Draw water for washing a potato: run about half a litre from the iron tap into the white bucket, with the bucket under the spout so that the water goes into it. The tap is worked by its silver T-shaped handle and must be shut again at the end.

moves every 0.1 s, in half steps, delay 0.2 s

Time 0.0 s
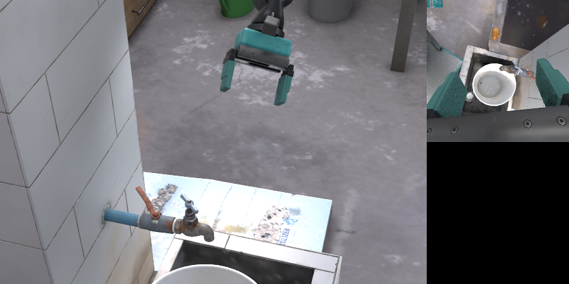C541 R515693506478564427406467500094e577618527

hold
R497504497504500501500
R494510492509500502490
R486524480520498504500
R477540469533496508491
R469554457545496512500
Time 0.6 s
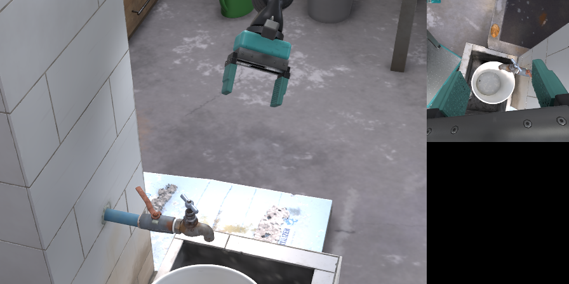C541 R514696505477568431406466497084e577616524

R464562456553496515490
R460566457556494514500
R458570460559494514490
R457574468559496514500
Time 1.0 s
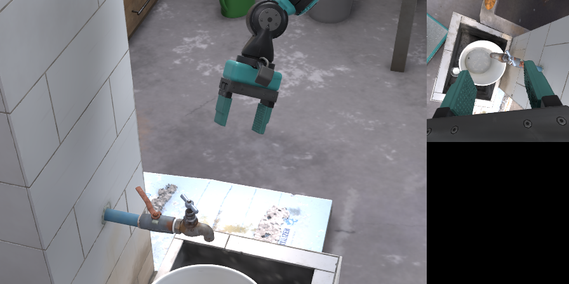C541 R506708496472586457410461481065e574613509

R454576471561496516492
R453578481558496516500
R455572490553496515495
R462564498548496512500
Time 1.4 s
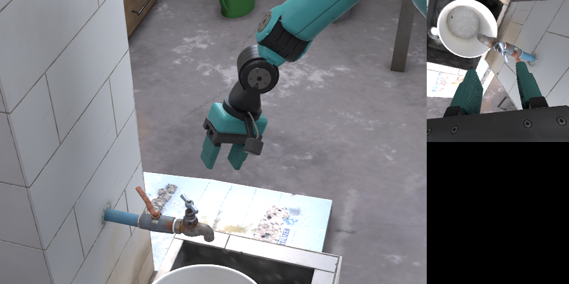C541 R497723490464593493415464462047e566617494

R468552504540496511500
R478538507529498509500
R485526505519500506500
R493514505510500504500
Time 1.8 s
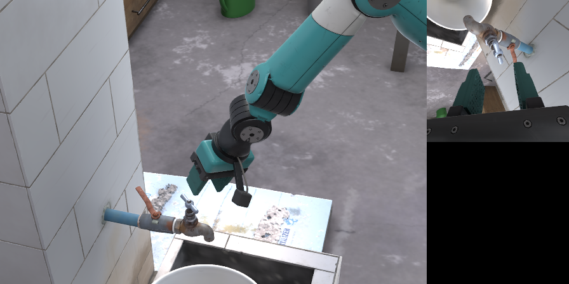C541 R491734490456588517419470450042e557626484

R496506502504500501497
hold
hold
hold
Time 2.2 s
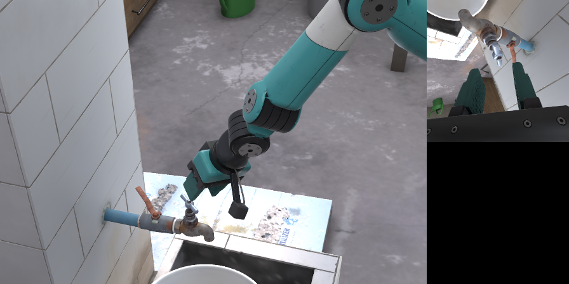C541 R490736491455587521419471449039e555628482

hold
R495514503
R488530505
R479544509500502500500
R477548509
R477544509500502500500
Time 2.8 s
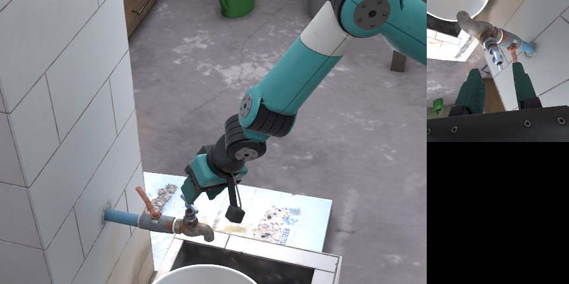C541 R487741492456587522419471449039e552633482

R482534508500502500489
R488522505
R493514505
hold
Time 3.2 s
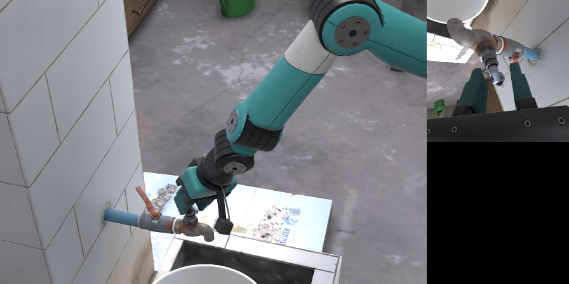C541 R483749494456587522418471450028e547640483

hold
hold
R500500500500500500472
hold
hold
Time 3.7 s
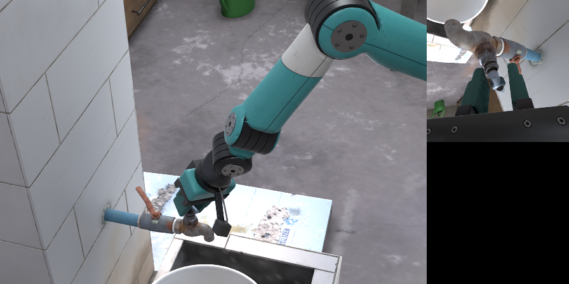C541 R483750494456587522418471450028e546641483

hold
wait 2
R501500498500484500500
R500500497500468500500
R500500497500458500500
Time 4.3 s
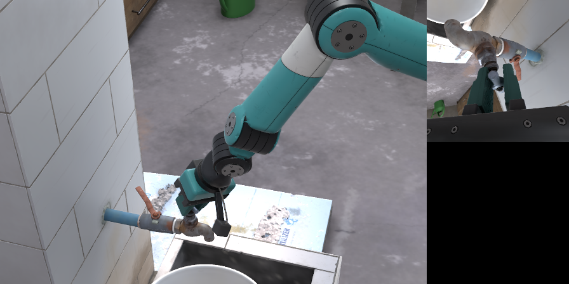C541 R483750494456587522419471450017e546640483

R501500498499458502500
R501500498499458502500
R501500498499458502500
R501500498500460500500
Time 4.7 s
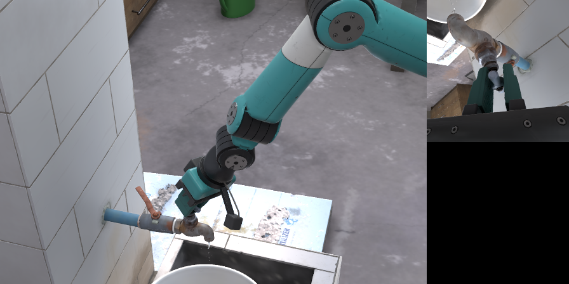C541 R483750493451587509435471429017e547639490

R501500498500460500500
R501500498499458502500
R503500500497458500500
R503500500497458500500
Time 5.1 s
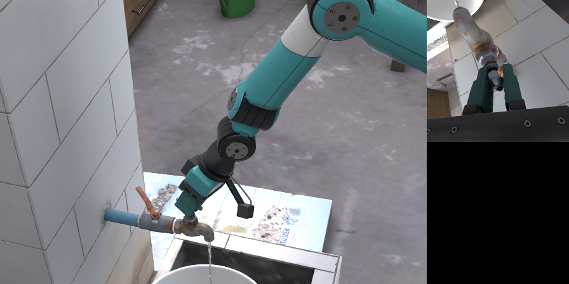C541 R483750493451587496458472414017e547639496

R503500500500458500500
R503500500500458500500
R503500500499458502500
R503500503497460500500
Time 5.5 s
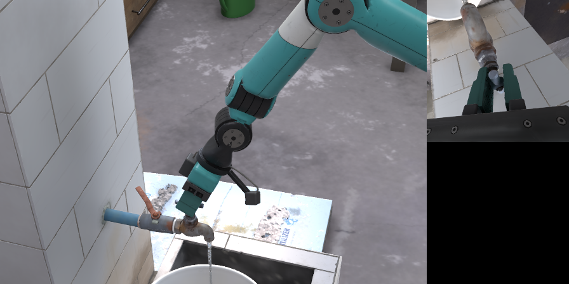C541 R483750492454587482484472405017e547640502

R503500503498460499500
R503500503500460500500
R503500503499458502500
R503500503499458502500
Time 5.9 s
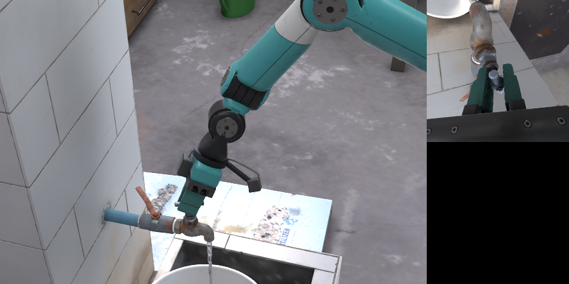C541 R483750492462587469511471405017e546643507

R503500503498458499500
R503500503498460499500
R503500505498462499500
R503500505500474500500
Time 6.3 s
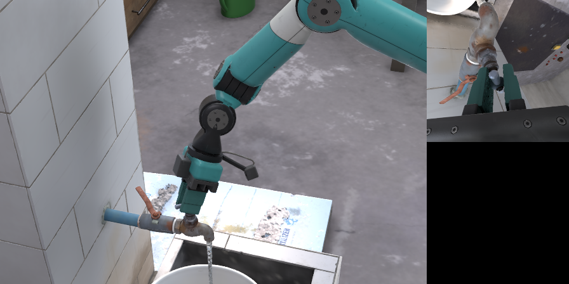C541 R483750492472587460538471412017e545647511

hold
hold
hold
hold
